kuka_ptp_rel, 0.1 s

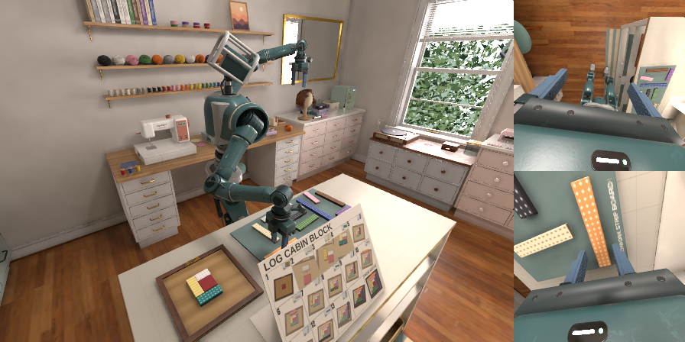R joints -46 19 76 107 -130 103 -67, 7 -594 917, -1 0 -100, 22 -98 0, 46. L joints 141 6 -132 48 -33 104 -151, 513 117 1386, 0 0 -100, 0 -100 0, 110. Torso joints 499. Base. Camera -339 -1169 1555, 36 82 -45, 91 -41 0

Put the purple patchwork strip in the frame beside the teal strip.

R: PTP_REL {A1 0.77, A2 2.38, A3 -3.82, A4 1.43, A5 0.18, A6 -0.21, A7 5.29}
L: PTP_REL {A1 0.04, A2 0.14, A3 -0.02, A4 0.40, A5 -0.01, A6 -0.26, A7 0.10}
SET_torso({t1 1.2})
